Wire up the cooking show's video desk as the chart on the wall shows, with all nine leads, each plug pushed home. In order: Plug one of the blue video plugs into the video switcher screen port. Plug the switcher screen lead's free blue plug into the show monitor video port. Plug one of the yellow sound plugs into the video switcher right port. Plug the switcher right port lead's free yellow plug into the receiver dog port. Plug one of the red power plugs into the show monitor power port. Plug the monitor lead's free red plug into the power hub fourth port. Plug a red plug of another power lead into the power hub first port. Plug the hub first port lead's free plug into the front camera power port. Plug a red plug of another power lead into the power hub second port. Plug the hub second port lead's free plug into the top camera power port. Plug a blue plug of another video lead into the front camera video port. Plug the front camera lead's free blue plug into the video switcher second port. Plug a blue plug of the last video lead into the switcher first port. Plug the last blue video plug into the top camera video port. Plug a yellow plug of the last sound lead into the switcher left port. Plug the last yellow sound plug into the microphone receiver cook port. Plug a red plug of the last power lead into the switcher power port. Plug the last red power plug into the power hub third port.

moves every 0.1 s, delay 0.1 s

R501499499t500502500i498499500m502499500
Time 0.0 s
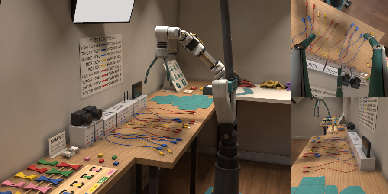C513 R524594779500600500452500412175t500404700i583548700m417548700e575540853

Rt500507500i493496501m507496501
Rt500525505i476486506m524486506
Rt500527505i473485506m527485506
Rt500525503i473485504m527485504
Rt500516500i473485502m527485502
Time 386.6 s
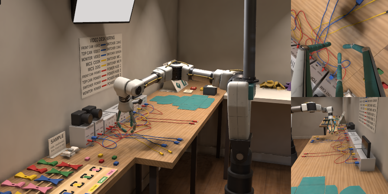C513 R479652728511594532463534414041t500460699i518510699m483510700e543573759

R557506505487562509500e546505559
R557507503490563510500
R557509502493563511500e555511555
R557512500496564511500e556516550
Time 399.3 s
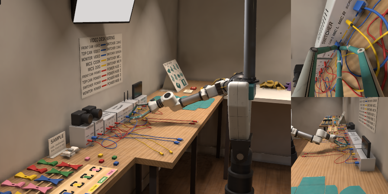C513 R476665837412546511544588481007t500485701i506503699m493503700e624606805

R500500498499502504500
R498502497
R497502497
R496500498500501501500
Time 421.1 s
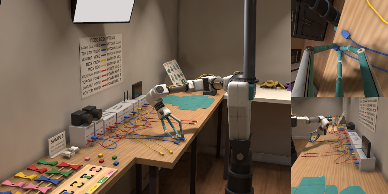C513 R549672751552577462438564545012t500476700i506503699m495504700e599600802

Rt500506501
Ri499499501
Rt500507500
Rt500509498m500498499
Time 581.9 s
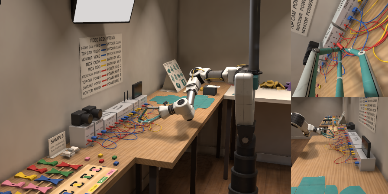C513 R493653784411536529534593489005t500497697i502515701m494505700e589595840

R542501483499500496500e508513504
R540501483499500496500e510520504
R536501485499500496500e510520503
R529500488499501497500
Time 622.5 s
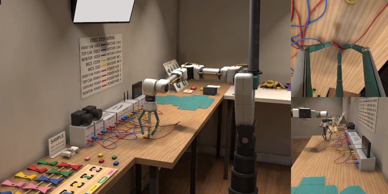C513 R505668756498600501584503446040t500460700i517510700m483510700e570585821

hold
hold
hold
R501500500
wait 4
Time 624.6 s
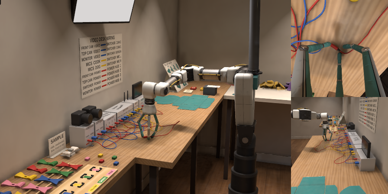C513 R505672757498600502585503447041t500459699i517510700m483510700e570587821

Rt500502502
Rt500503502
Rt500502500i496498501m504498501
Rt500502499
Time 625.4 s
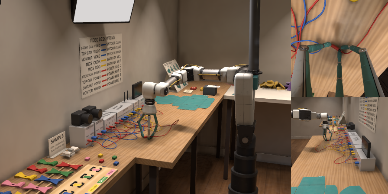C513 R505672757498600502585503447030t500459698i510506701m490506701e570587821

Rt500501501
Ri495498498m504498498
Rt500502501i493497497m506497497
Rt500502502i491496497m508496497
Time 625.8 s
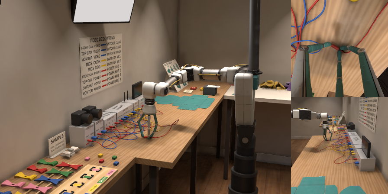C513 R505672757498600502585503447026t500459699i507504700m493504700e570587821

Rt500503502i490496497m509496497
Rt500501501i498500500m502500500
Rt500500499i501501501m500501501
Rt500498498i501501500m499501500
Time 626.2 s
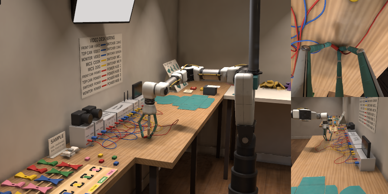C513 R505672757498600502585503447020t500461701i504502699m495502699e570587821

Rt500497498i501501500m500501500
hold
Rt500501500
hold
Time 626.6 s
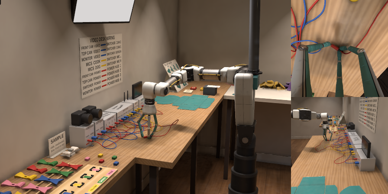C513 R505672757498600502585503447024t500458699i506503700m494503700e570587821

R501499499502500503500
R503499498508498512500e503493505
R505499497514497522500
R506499495519495531500
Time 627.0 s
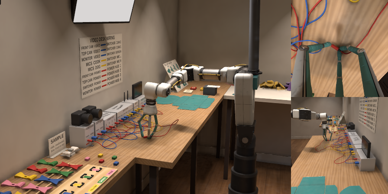C513 R504672757491599506585510448023t500460699i506503700m494503700e570587821

R506500495521495535500
R505501495520496536500
R504501495517498532500
R503500495511499521500
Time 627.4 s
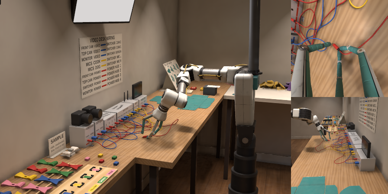C513 R504672758455586526575552459023t500460699i506503700m494503700e569586821

R501499496505499511500
R500498498
hold
hold
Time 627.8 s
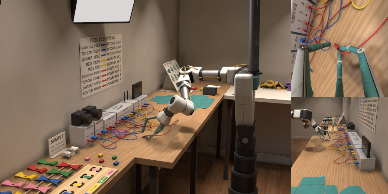C513 R503672758444577531567564463023t500460699i506503700m494503700e568589819

hold
Rt500507501
Rt500503502
Rt500504502
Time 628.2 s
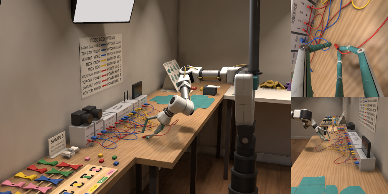C513 R503672758444577531567564463020t500464700i506503700m494503700e568589819

Rt500506501
Rt500508500
Rt500508499
Rt500508499
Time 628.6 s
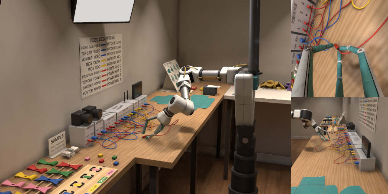C513 R503672758444577531567564463016t500471701i506503700m494503700e568589819

Rt500508500
Rt500507500
Rt500507499
Rt500508499
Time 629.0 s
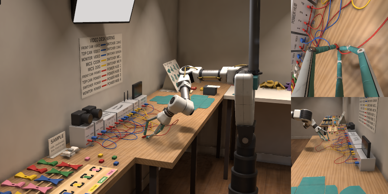C513 R503672758444577531567564463009t500481700i506503700m494503700e568589819

Rt500508499
Rt500508499
Rt500508498i498498499m501497499
Ri497496498m501495498
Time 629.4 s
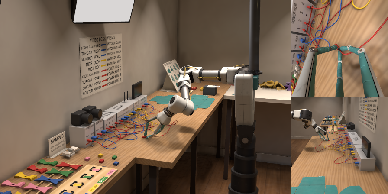C513 R503671758444577531567564463008t500486700i507505700m494505700e568589819

Ri497494498m502493498
R498495500501500501500i496493497m503492497
R495487503501500502500i496492497m505491497
R485478514503498505500i495492497m506491497
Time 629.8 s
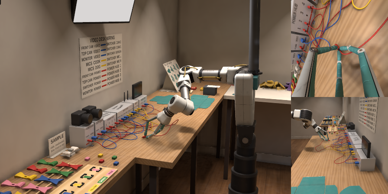C513 R503671758443576531567565463006t500486700i506503699m493503699e568589819

R473471529505496509500i495492498m506493498
R462472542507494513500i495494498m506496499
R455478551507493515500i495496499m507498499
R450488554507492516500
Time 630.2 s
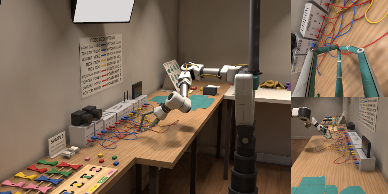C513 R493662767435569532562573470006t500485701i506502700m494502700e571585823

R446496553507492517500e521506524
R446505547507494517500e513513514
R449513538507495516500
R457518527506497513500
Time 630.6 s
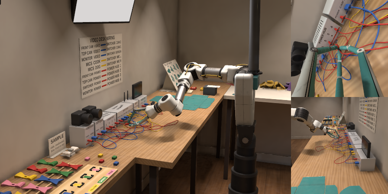C513 R475660784421553532549585480006t500486700i507503700m495503700e577586831

R468519517505498510500
R481514509
R491508503
R497502500500500502500
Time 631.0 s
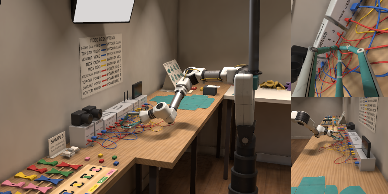C513 R464666790416543532540590485006t500486700i507503700m495503700e577593829

hold
R500499499
hold
R500499500
R496498501501500501500
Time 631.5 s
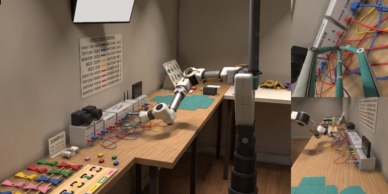C513 R463666790415542532539591485006t500486700i507503700m495503700e576594829

R492498502501501502500
R490498502501501502500
R490498502501501502500
R493497501501501502500
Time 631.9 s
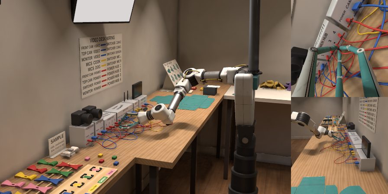C513 R461666791415541533538591485006t500486700i507503700m495503700e576595828

R496497501
hold
hold
R500499499
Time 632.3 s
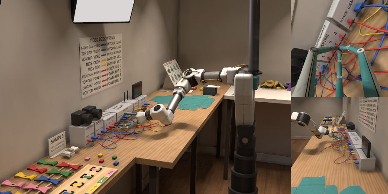C513 R459665792414539534536592486006t500486700i507503700m495503700e575596827

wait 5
R501498498
hold
hold
hold
R500498499
R499499499501500502500
R498500499502500504500e502513499
R497502499
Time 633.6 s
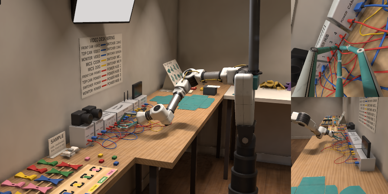C513 R459665792414539534536592486006t500486700i507503700m495503700e575596827

R497502499e503517499
R497501499
R498500499500500501500
R498499499500500502500
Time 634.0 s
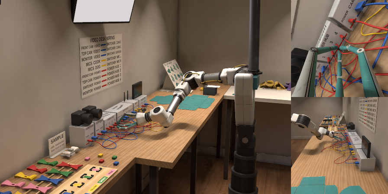C513 R458666792413536535533593487006t500486700i507503700m495503700e576600827

R499499500501500503500
R499499500502500504500
R498499500502500504500
hold
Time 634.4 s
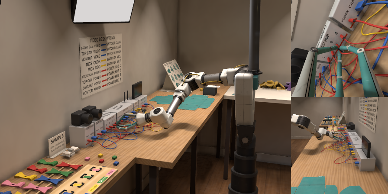C513 R457666792412533535531594488005t500487700i507503700m495504700e576602826

hold
hold
hold
R499498501
hold
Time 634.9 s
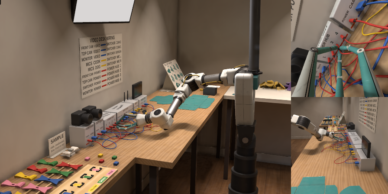C513 R457666792412531535529595488005t500487700i507503700m495504700e576603826

R498497502
hold
R497497501
Ri499500499m499499499
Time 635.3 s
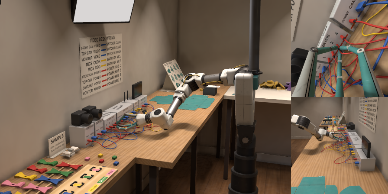C513 R457666792412531535529595488005t500487700i507503700m495504700e576603826

R497498501i498500498m499498498
R497498501m498497499
Ri496497498m499494499
Ri495494498m500492499
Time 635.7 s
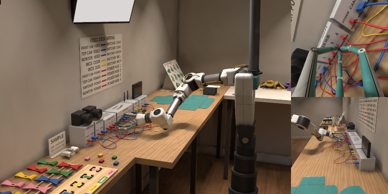C513 R457666793412531535529595488007t500489699i507506699m493506699e576602826

Ri495492498m502490498
Ri497491499m503489499
hold
hold
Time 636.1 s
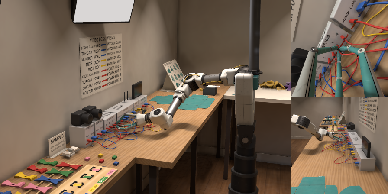C513 R457666793412531535529595488006t500487700i505504699m492503699e576602826

hold
R497499502
R497499503
hold
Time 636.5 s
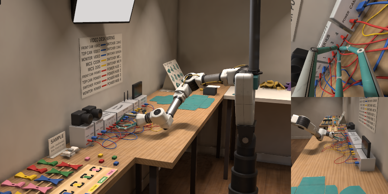C513 R457666792412531535529595488006t500486700i505503699m492502700e576602826

R497498504
R497498503
R496498502
R496498502i500501500
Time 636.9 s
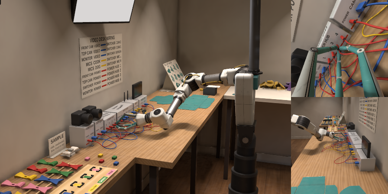C513 R457666793412531535529595488006t500486700i506503700m492502700e576602827

Ri500502500
hold
hold
R497498503i498498499m503491498
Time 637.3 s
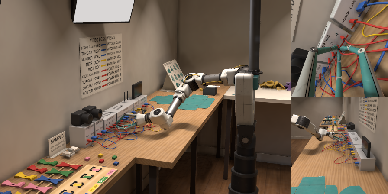C513 R457666793412531535529595488007t500487700i506505700m493503700e576602826

Rt500505499i498496499m503493499
R496499504
hold
hold
R496499501i498497500
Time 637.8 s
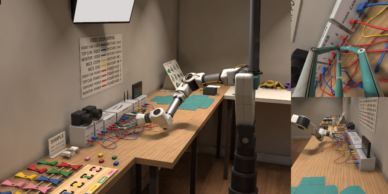C513 R456666794412531535529595488008t500488700i507505700m490501701e576602827

Rt500503499i497494499m505497498
Ri496491499
R497498501i496490499m504497499
hold
Ri496492499
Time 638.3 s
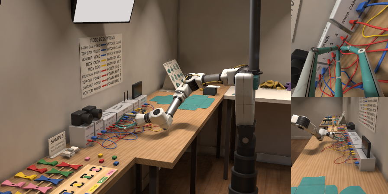C513 R456666794412531535529595488008t500488699i507506700m490500701e576603826

hold
hold
Ri494494498m504496499
Rt500496499i505503500m495503499
Ri504503499m496503499
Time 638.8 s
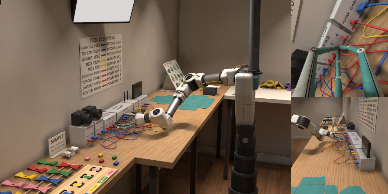C513 R456666794412531535529595488009t500489699i509504702m489499702e576603826

R499499500t500496498i504503499m497504499
Rt500493500i505503499m495506500
Rt500495502m496506500
Rt500497502m498505500
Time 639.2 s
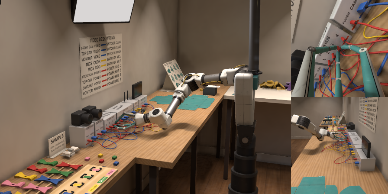C513 R455666794412531535528595488020t500483698i513507701m484503700e576602826

Ri502502500m500503500
Rm501502499
Ri502501499
hold
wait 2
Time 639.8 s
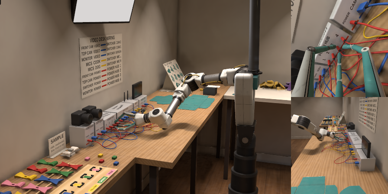C513 R455666794412531535529595488026t500480700i516509699m483509700e576602826

R504500498501500502500
R507501496502499504500
R510502495502499505500
R510501495502499506500
R508500496
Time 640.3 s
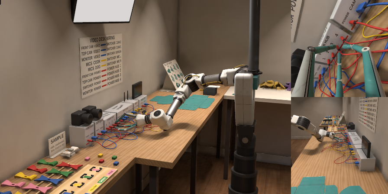C513 R457666794411528535526596490027t500480700i517510699m483509700e577604826

hold
hold
R501499498
hold
